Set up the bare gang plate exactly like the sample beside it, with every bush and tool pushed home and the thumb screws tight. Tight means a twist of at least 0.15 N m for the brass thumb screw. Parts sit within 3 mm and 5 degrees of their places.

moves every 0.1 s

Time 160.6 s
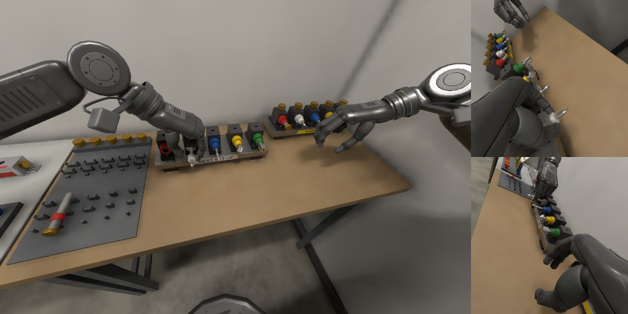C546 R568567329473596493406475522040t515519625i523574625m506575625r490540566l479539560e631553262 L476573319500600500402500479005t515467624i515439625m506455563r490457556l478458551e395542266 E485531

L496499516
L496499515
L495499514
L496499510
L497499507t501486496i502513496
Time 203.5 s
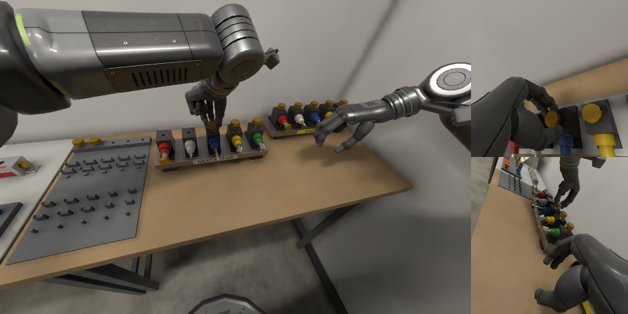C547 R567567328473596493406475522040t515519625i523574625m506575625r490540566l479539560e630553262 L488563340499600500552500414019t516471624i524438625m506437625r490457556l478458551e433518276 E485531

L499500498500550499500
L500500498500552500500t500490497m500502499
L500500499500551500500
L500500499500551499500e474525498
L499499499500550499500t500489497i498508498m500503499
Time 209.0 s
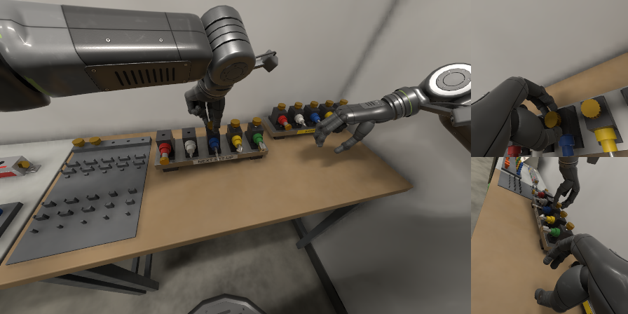C546 R567567329473596493406475522040t515519625i523574625m506575625r490540566l479539560e631553262 L488564341500600500555500417022t515473625i524435625m506436625r490460566l479461559e434516276 E485531

Lt502479493i499507497m499507496r500500497l501499498
Lt501486496i499505499m500506498
L498499499t501487496i499505499r500500497l501499497
L498499499500505500500t501481494i499508498m500508497r500500497
L499499499500523500500t501479493i499509497m499509496l500500498
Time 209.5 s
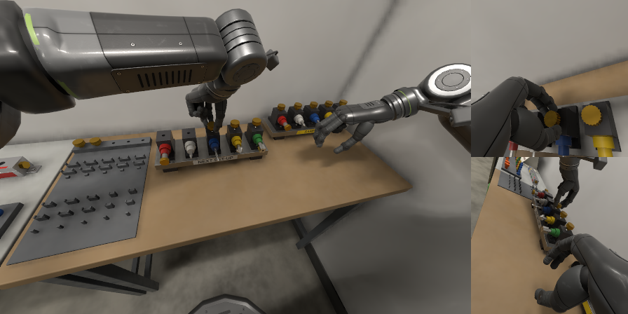C546 R567567329473596493406475522040t515519625i523574625m506575625r490540566l479539560e630553263 L488564341499600500561501420019t516470624i523436625m507436625r490460562l479460556e436517276 E485531

L499499499499542499500i499509497m499510496r500500497l500500498
L498499499499552499500t501481494i499508498m500509497l500500498e456514495
L498499499500553500500t500482494i499507498m500508497r500500497l500499498
L499499499500552500500t499483495m500507498r500499497l500499498
L499499499500551499500t498485495i499506498m500506498l500499498e474527499
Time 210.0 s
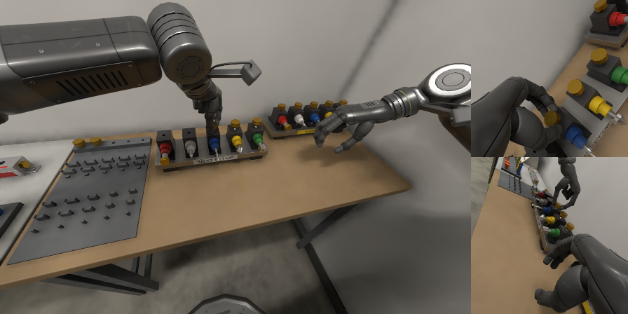C546 R567567329473596493406475522040t515519625i523574625m506575625r490540566l479539560e631553263 L488564340499600500478500402018t516470624i524437625m506437625r490460558l479459553e416525274 E485531

L499499499500550499500t498486496
L499499499500549499500t498488497i499505499m500505498r499499499l500499499
L499499499500550499500
L499499499500550499500t498489497i499504499m500505498r499499499
L499499500500550499500t498490497m500504499r500498499
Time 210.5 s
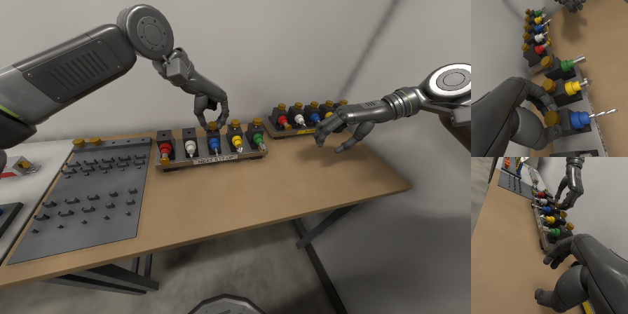C546 R568567329473596493406475522040t515519625i523574625m506575625r490540566l479539560e631553262 L488564340499600501409499459018t516470624i524436625m506436625r490458556l478458551e416538278 E485531

L500500499499550499500t498492498i499504499m500503499r500499499e545505516
L500500499499537499500t499496499i500502499m500502499
L500499499500517499500t501500500i500501500m500500499r500501501
L500499498500491500500t500501500i500499500m500499500
L499499498500467501500t500501500i500498500m500498500
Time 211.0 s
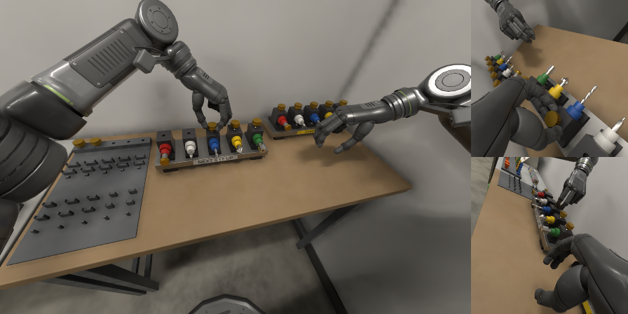C546 R567568329473596493406475522040t515519625i523574625m506575625r490540566l479539560e631553262 L488564341500600500400500503021t516472625i524436625m506436624r490458557l478458551e426540282 E485531

L499499498500454500500t500501500i500497500m500497501e460494486
L499498498500451499500t500502500i500496500m500496500
L500499498500451499500i500497500m500497500
L501498499501452500500t500503500i500499500r500501504l500500502
L500499499501451500500t500502500l501502505e504470493
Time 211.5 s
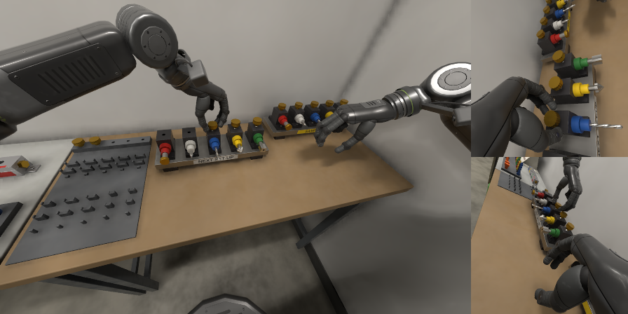C547 R568567328473596493406475522040t515519625i523574625m506575625r490540566l479539560e631553262 L488564340499600500434499424027t515474625i524431625m506432625r490459557l478458552e412532274 E485531

L499499499500451499500l500501503
L500498498500450499500r500500505l501502505e524471500
L500499499500449500500
L500498500500447500500t500496500i500502501m500503501r500500505l501502504
L499499499500447500500t500494500i500504501m500504501e550484507
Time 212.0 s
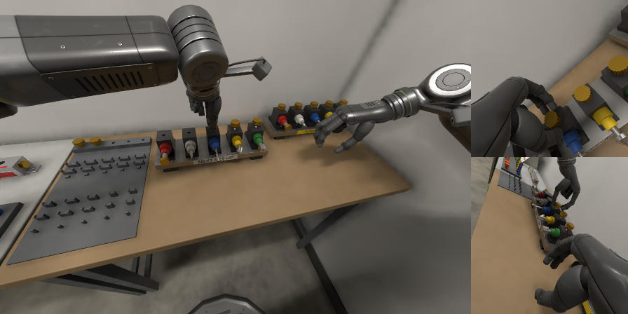C546 R568567329473596493406475522040t515519625i523574625m506575625r490540566l479539560e631553262 L488564341500600500523500403028t515475625i524432625m506432625r490460565l479461558e425518274 E485531

L500499498500453501500i500505500m500505500e548494508
L500498498500472501500t500495499i499503499m500502499e528506508
L499499498499495500500t501488496i499504498m500504497r500500497l500499498
L498500498499522500500t500497500i500501500m500502500r500501500l500499500
L498499499500542500500t500497499i500501500m500501500
